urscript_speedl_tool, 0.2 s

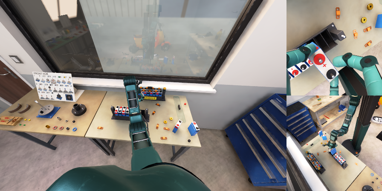R -33 562 482, 30 95 -3, 40 -15 -90, 49, tips 0 -46 152, 5 3 142, -40 23 153. Base. Head 34 46. Camera 1651, 0 72 70, 100 0 0

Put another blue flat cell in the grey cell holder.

speedl(in_tool([-0.031, -0.021, 0.096, 0.00, 0.00, 0.00]), a=5)
rq_move(196)
set_thumb([0.000, 0.000, 0.000])
set_index([0.000, 0.000, 0.000])
set_middle([0.000, 0.000, 0.000])
set_base([0.000, 0.000, 0.00])
set_head([0.00, 0.00])
